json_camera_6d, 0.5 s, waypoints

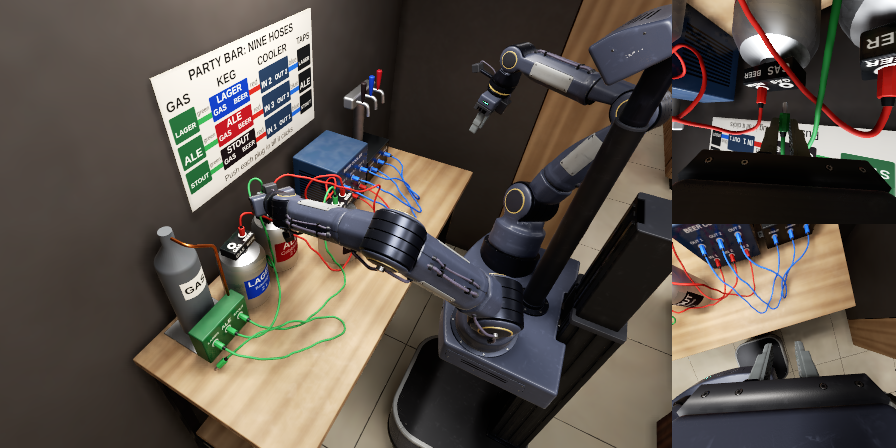R 424 -295 1196, -20 59 78, 67 -50 55, 31. L -198 -80 1100, -39 -23 89, -90 28 -33, 14. Base. Camera 1759, 1 -73 -68
{"right": {"position": [0.424, -0.295, 1.196], "rotation": [-0.717, -0.631, 0.297, 0.669, -0.504, 0.546], "gripper": 0.031}, "left": {"position": [-0.198, -0.080, 1.100], "rotation": [0.178, 0.933, 0.314, -0.902, 0.282, -0.326], "gripper": 0.014}, "base": [0.000, 0.000, 0.000]}

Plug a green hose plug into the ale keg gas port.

{"right": {"position": [0.424, -0.295, 1.197], "rotation": [-0.717, -0.631, 0.297, 0.669, -0.504, 0.546], "gripper": 0.031}, "left": {"position": [-0.198, -0.074, 1.106], "rotation": [0.186, 0.932, 0.313, -0.903, 0.288, -0.320], "gripper": 0.000}, "base": [0.000, 0.000, 0.000]}
